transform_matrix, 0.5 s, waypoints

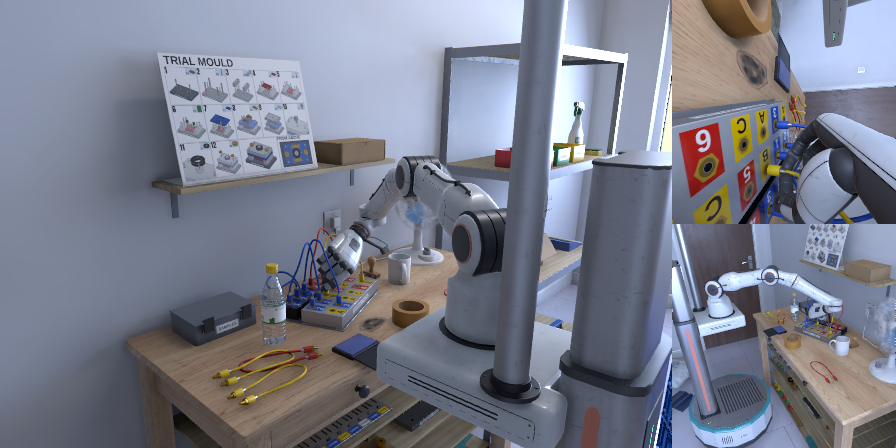R 688 -191 67, 52 48 -71, -68 74 0, 0, tips 22 58 153, 26 81 155, 9 64 89, -14 60 80, -31 60 72. Base. Camera -325 842 641, 66 -71 -25, -74 -68 0
matrix: -0.521 -0.678 0.519 0.688 -0.479 0.735 0.480 -0.191 -0.706 0.001 -0.708 0.067; gripper: 0.000; thumb: 0.022 0.058 0.153; index: 0.026 0.081 0.155; middle: 0.009 0.064 0.089; ring: -0.014 0.060 0.080; little: -0.031 0.060 0.072
base: 0.000 0.000 0.000

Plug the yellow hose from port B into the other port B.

matrix: -0.513 -0.680 0.524 0.687 -0.480 0.733 0.482 -0.192 -0.712 -0.004 -0.703 0.071; thumb: 0.029 0.084 0.136; index: 0.032 0.052 0.137; middle: 0.009 0.063 0.090; ring: -0.015 0.062 0.079
